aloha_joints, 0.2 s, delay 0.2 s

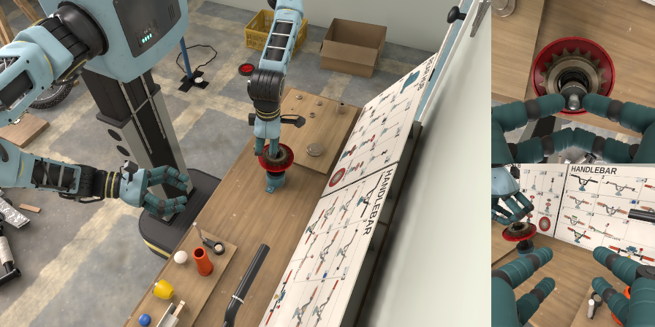R joints -48 116 -36 135 92 67 61, 320 -272 211, 82 47 -31, 50 -87 0, 39, tips 19 -28 131, 19 28 131, -19 28 131, -19 -28 131. L joints 76 12 -99 89 -104 78 7, 423 -20 150, 0 -1 -100, 31 -95 1, 13, tips 19 15 108, 19 -15 108, -19 -5 108, -19 5 108. Torso joints 820. Base. Camera 706 -572 905, -33 51 -80, 88 48 -7
[1.333, 0.217, -1.724, 1.550, -1.808, 1.357, 0.117, 0.12, 0.019, 0.015, 0.108, 0.019, -0.015, 0.108, -0.019, -0.005, 0.108, -0.019, 0.005, 0.108, -0.829, 2.027, -0.630, 2.358, 1.614, 1.171, 1.057, 0.35, 0.019, -0.028, 0.131, 0.019, 0.028, 0.131, -0.019, 0.028, 0.131, -0.019, -0.028, 0.131, 0.820, 0.000, 0.000, 0.000]

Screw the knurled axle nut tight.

[1.383, 0.260, -1.781, 1.578, -1.759, 1.310, -0.907, 0.00, 0.019, 0.005, 0.101, 0.019, -0.001, 0.098, -0.019, 0.007, 0.098, -0.019, -0.007, 0.098, -0.828, 2.028, -0.631, 2.358, 1.614, 1.171, 1.058, 0.35, 0.019, -0.028, 0.131, 0.019, 0.028, 0.131, -0.019, 0.028, 0.131, -0.019, -0.029, 0.131, 0.820, 0.000, 0.000, 0.000]
